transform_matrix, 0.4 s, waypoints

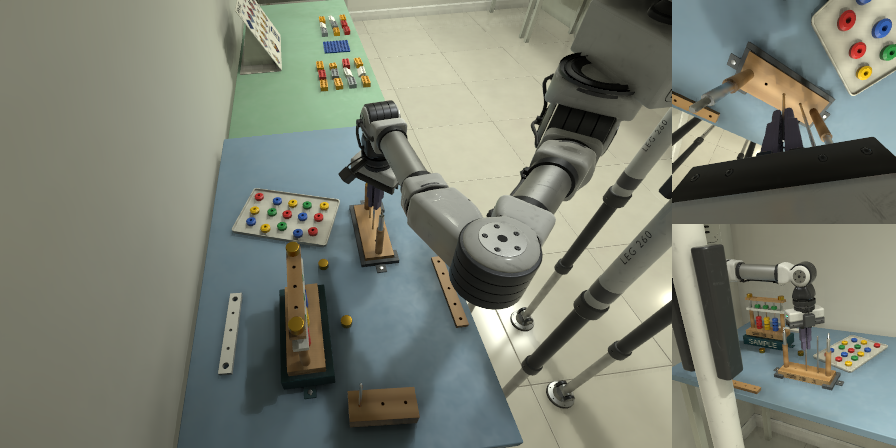R 564 -103 916, 0 -1 -100, 71 -71 0, 4. Base. Camera 706 490 1521, -5 -66 -75, -99 12 -4
matrix: 0.708 0.706 -0.003 0.564 0.706 -0.708 -0.008 -0.103 -0.007 0.004 -1.000 0.916; gripper: 0.004
base: 0.000 0.000 0.000

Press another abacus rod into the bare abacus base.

matrix: 0.708 0.707 -0.002 0.564 0.706 -0.708 -0.008 -0.103 -0.007 0.005 -1.000 0.907; gripper: 0.000
base: -0.001 0.000 0.000
